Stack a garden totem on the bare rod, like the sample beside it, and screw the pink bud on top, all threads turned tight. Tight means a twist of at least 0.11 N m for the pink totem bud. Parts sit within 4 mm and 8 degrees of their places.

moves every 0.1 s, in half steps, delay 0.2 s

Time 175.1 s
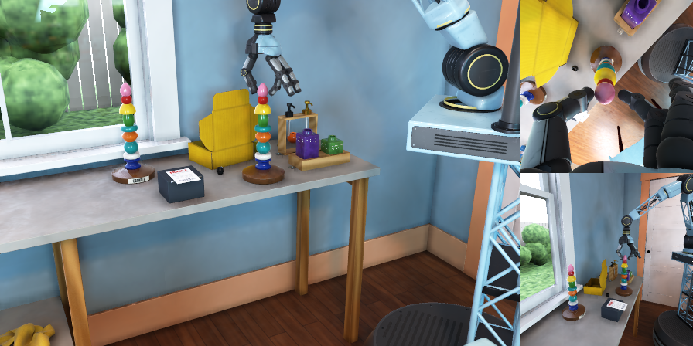C520 R502587688500600499589500455042t500466676i530614666m500531678r470617664e571457618

R497498506500476500500
R498498507500462500500i500501499
R501498504500454500500i500505496
R500498500500458500500i500505496
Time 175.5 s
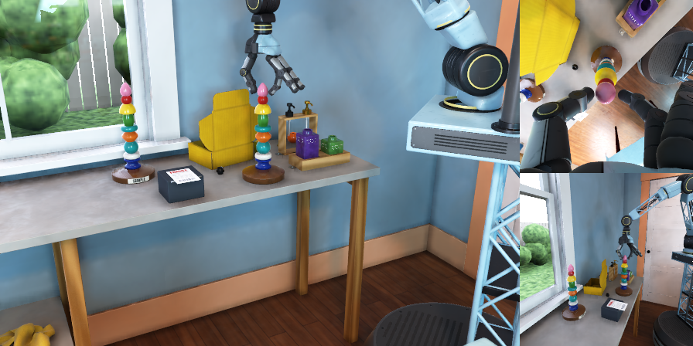C520 R501587689500600499595500468042t500466676i530621661m500531678r470625657e572456620

R500498500500468500500i500502498
R500500500500482500500
R500500500500492500500i500501499
hold
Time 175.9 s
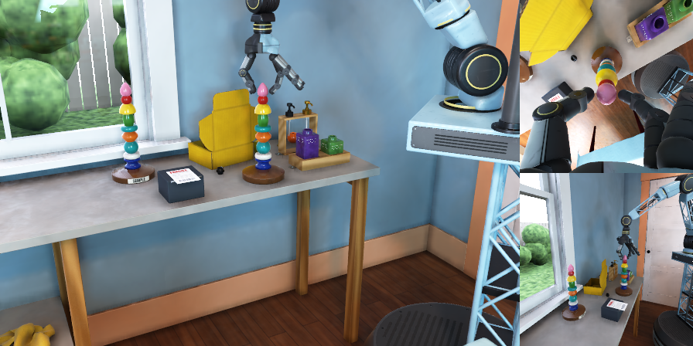C520 R501586689500600499600500490042t500466676i530624658m500531678r470625657e573456622

hold
hold
R501500501500504500500t500503500i500501498m500497500
Rt500504500m500495500
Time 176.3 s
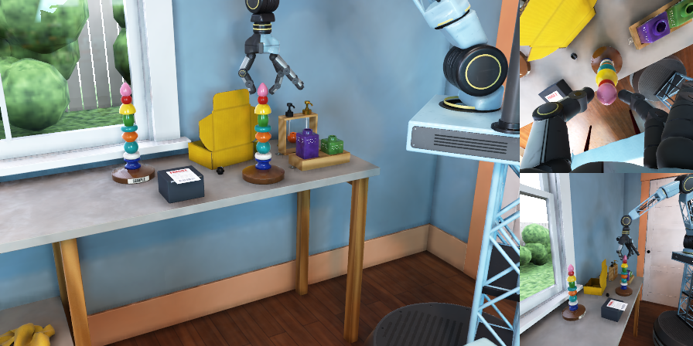C520 R501586689500600499600500492042t500466676i530623658m500531678r470625657e573456622

R501500501500506500500t500504500
R501500499500506500500t500504500m500495500
R501500499500506500500t500504500m500501500
R500500500500506500500t500501500m500499500
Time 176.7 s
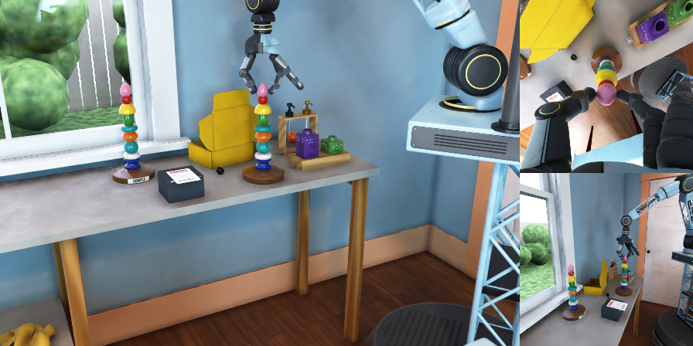C520 R502586689500600499599500488033t500470676i530619662m500527678r470625657e573456622

R500500500500506500500t500504499i500504497m500493498r500497502
R500500500500508500500t500508498i500499500m500486496r500493506
R500500500500512500500t500510497i500495504m500483495r500493506
R500500500500516500500i500492506m500485495r500492506
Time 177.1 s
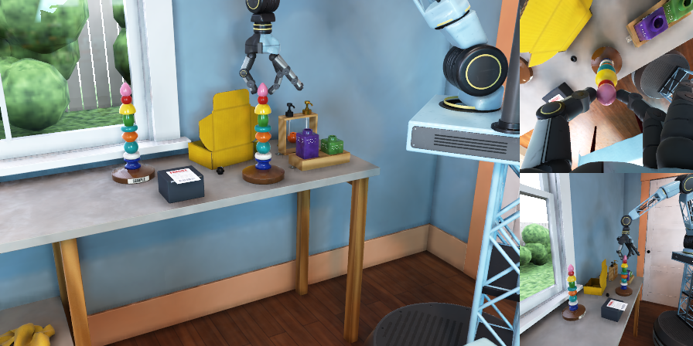C520 R502586689500600499599500484031t500471676i530620661m500526678r470621660e573456622

R500500500500518500500t500511497i500492506m500484495r500492506
R500500500500518500500i500492505r500492506
R500500500500518500500i500492505r500492505
R500500500500516500500i500492505r500492505e501500501
